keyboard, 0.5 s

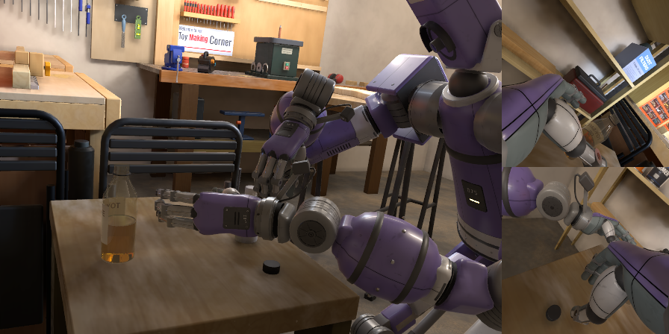R 87 249 849, 0 100 0, -56 0 -83, 45, tips 15 16 124, 21 76 125, 4 77 125, -13 77 122. L -76 238 748, -57 11 81, 82 0 58, 90, tips 15 6 124, 21 -99 125, 4 -99 125, -13 -99 122. Camera 410, 3 23 97, 99 -11 0

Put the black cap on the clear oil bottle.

R> f45 s1 x1 L> a1 f44 x1
